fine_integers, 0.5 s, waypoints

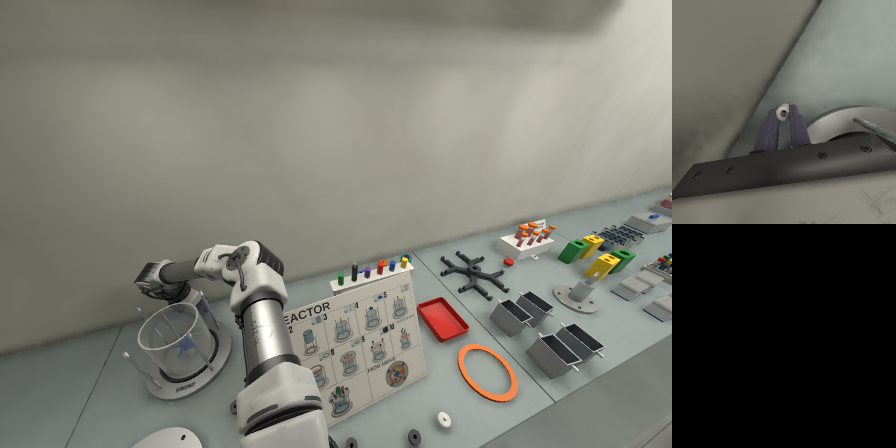R 853 230 35, 21 -22 -95, -71 -71 1, 16. Base. Camera 253 -30 696, 78 -28 -56, -34 -94 0
85342,22951,3463,27561,-11412,4267,1569,0,0,0

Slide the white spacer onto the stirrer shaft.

85310,22938,12928,27568,-11421,4274,0,-3,8,0
